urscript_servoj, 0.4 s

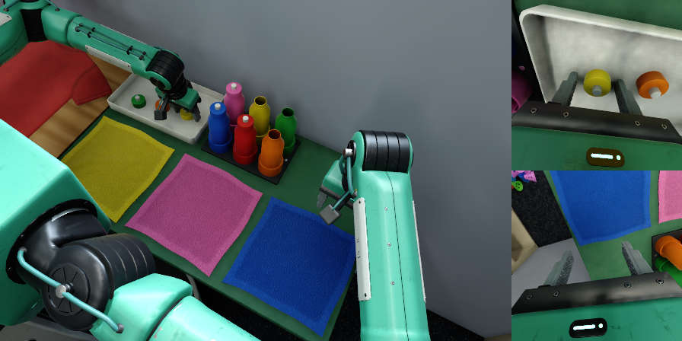R joints 123 90 -111 120 -83 99 -149, 419 -475 211, 1 2 -100, 0 100 2, 77. L joints 75 26 -92 106 62 -84 88, 552 52 18, 21 2 -98, -10 99 0, 60. Torso joints 592. Base. Camera 76 -476 841, 44 26 -86, 56 -83 4
servoj([2.1385, 1.5623, -1.9420, 2.1031, -1.4570, 1.7221, -2.5956]) # right
rq_move(75) # right
servoj([1.3157, 0.4600, -1.6108, 1.8507, 1.0896, -1.4715, 1.5310]) # left
rq_move(117) # left
set_torso([0.592])
set_base([0.000, 0.000, 0.0000])

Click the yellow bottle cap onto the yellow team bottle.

servoj([1.3166, 0.4588, -1.6102, 1.8466, 1.0927, -1.4730, 1.5276]) # left
rq_move(212) # left
